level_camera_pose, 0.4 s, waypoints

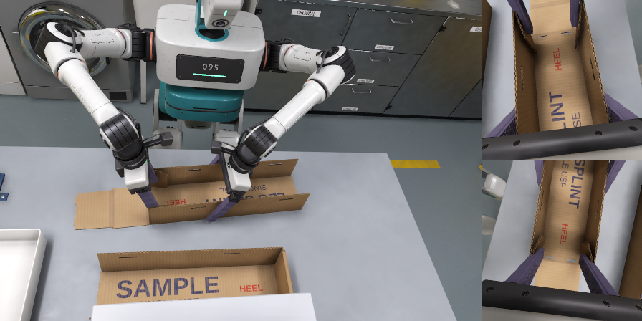R -88 857 512, 24 97 5, 20 0 -98, 80. L 58 899 541, -38 92 -8, -20 0 98, 120. Base. Camera 1775, 13 79 60, 99 -16 0
R478714378524597505520500402080 L514725385462592492480500598120 B500500500

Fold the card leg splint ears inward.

R479714378526597505520499402081 L513725385460591492479500598115 B501500500
